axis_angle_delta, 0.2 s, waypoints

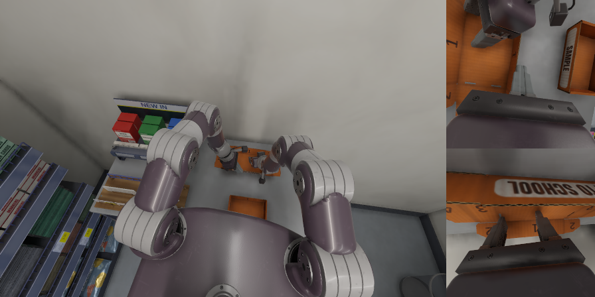R 541 -54 20, 57 21 -79, -34 94 0, 60. L 436 25 54, -6 -50 -86, -99 -5 9, 0. Base. Camera 4 14 931, 52 11 -85, 21 -98 0

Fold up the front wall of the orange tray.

right position: -0.5 0.0 -1.1; rotation: -0.17 0.97 0.15 1.6
left position: 1.8 0.0 -0.6; rotation: -0.17 -0.95 0.26 0.6; gripper: 0.0
base: 0.0 0.0 0.0
